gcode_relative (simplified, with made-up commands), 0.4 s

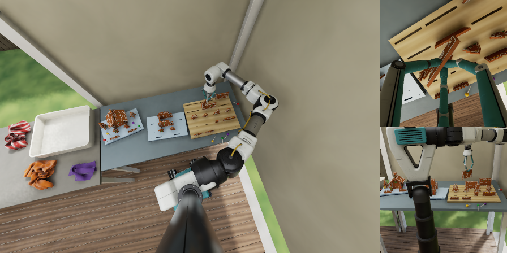R 533 -404 204, 0 -1 -100, -93 -37 0, 1, tips 0 -11 198, 3 4 199, -5 4 198. Base. Camera 27 -35 1185, 33 -14 -93, -40 -92 0

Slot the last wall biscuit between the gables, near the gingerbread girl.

G91 G1 X7.0 Y89.3 Z7.9 A0.2 B0.2 C14.5 S21.7
